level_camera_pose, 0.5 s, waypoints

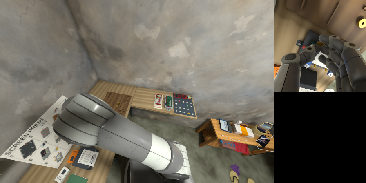R -325 751 308, 3 100 0, 98 -3 22, 0, tips 0 -12 175, 30 6 176, 0 9 177, -30 6 176. Base. Camera 831, 0 74 67, 100 0 0
R419688327503600500598497522000t500500500i500500500m500500500r500500500 B500500500

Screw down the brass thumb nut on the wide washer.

R419688327503600500600497508012t500493500i500509502m500508502r500509502
